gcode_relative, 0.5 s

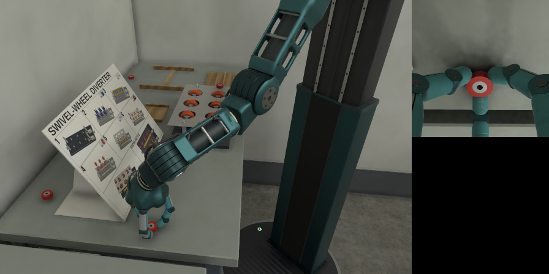R 568 -35 17, 1 0 -100, -24 97 0, 23, tips 0 -20 152, 16 9 152, -18 11 152. Base. Camera 805 467 632, -53 -65 -55, -78 63 1

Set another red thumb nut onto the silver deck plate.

G91 G1 X-0.1 Y0.1 Z11.4 A0.0 B0.0 C0.0 S6.9
M100 (thumb) 0.0 6.4 -3.2
M100 (index) -7.2 -4.4 -4.3
M100 (middle) 7.6 -4.6 -5.3
